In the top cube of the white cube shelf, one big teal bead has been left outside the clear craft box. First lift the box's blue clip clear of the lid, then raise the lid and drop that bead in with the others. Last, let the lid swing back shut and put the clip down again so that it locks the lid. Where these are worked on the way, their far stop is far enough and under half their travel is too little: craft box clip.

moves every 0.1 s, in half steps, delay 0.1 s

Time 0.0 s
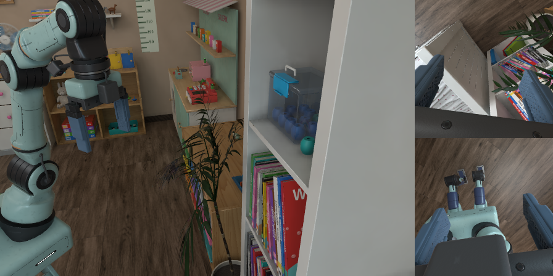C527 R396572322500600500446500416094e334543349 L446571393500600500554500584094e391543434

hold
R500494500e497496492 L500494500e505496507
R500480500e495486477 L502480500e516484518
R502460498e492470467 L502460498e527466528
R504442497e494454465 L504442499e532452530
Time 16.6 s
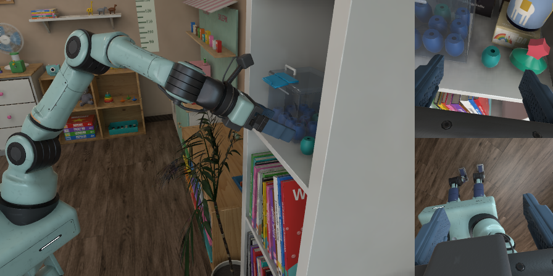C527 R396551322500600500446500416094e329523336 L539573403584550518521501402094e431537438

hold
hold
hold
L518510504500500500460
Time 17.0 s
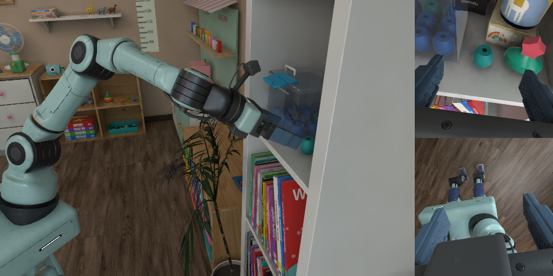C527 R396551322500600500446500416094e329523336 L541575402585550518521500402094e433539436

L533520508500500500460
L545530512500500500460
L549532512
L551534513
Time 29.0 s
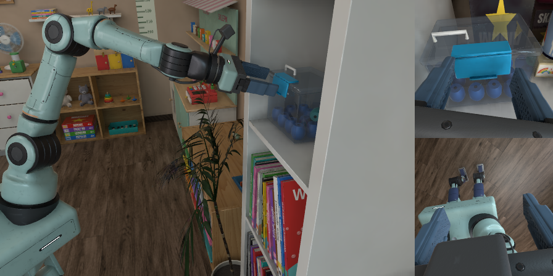C527 R396551322500600500446500416094e329523336 L538556432594532515504533406071e413527451

L506496501566534533500
L506496501566536533500
L504496501564536532500
L504496501564536532500
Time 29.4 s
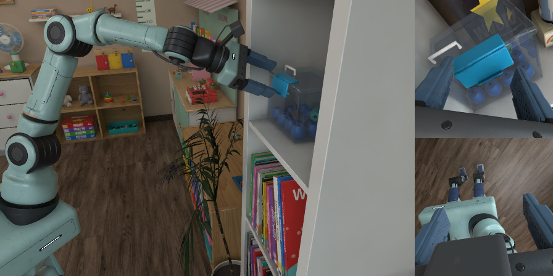C527 R396551322500600500446500416094e329523336 L538555432590542512482560422071e415528450

L504496501566534533500
L504496502566534533500
L506496503566534533500
L507498505562534532500
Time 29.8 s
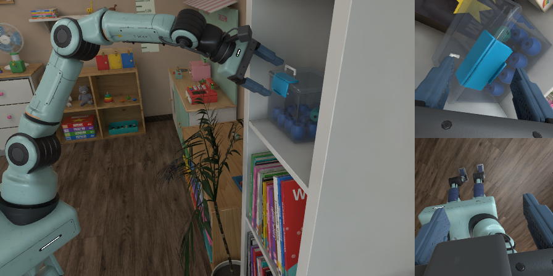C527 R396551322500600500446500416094e329523336 L539554433583554513457578454071e420530449

L517510506544526534500
L527524508522516531500
L533534508507506525500
L531532508500502514500
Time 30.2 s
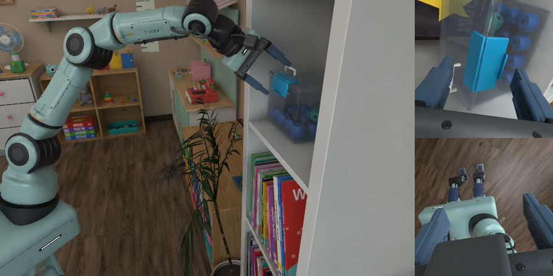C527 R396551322500600500446500416094e329523336 L541555434574565516437576484071e429536444

L522522505
hold
hold
hold
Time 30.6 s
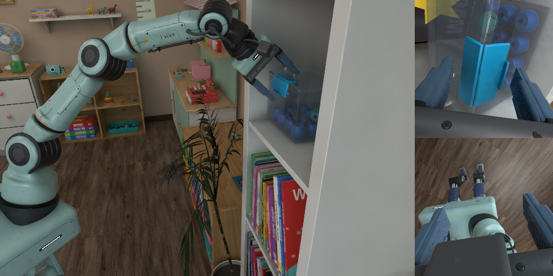C527 R396551322500600500446500416094e329523336 L546559434570570516432572485071e435541442

hold
L500500502500500500460
L500500502500500500460
L500500500500500500460
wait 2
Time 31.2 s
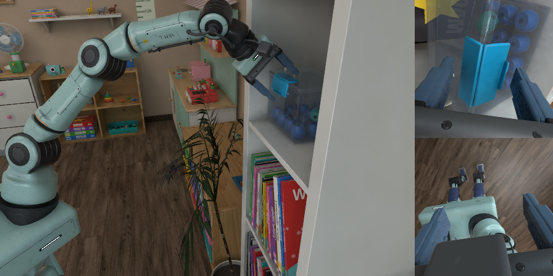C527 R396551322500600500446500416094e329523336 L546559435570569516432572485071e435541442

L500500500
L498502500500500502460
L498504500500500502490
L500504500500500500490
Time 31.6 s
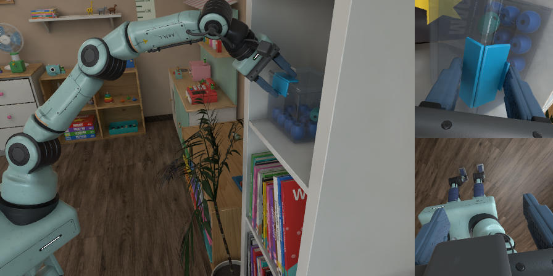C527 R396551322500600500446500416094e329523336 L546559434571569516433573485052e435541442

L504508502501500496490
L508508503503500490500
L510508503504500486500
L512508504504500484500
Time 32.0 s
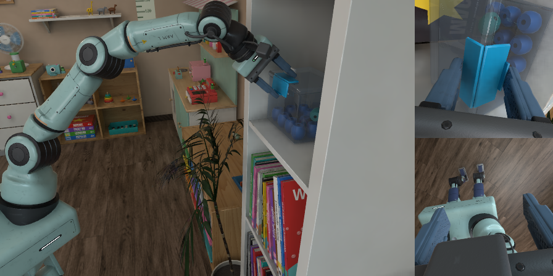C527 R396551322500600500446500416094e329523336 L546559435573566516436575486052e433539443

L512510504504500484500
L510514503504500486500
L512516504
L510516503501500494500
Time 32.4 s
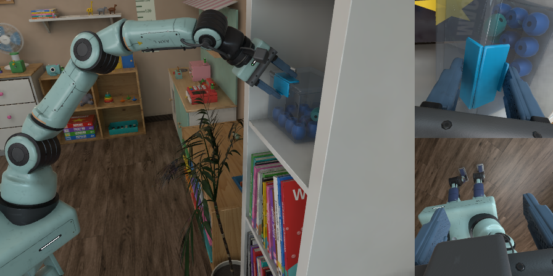C527 R396551322500600500446500416094e329523336 L547559435579559518443581487051e430537445

hold
hold
hold
L508516501500500502525
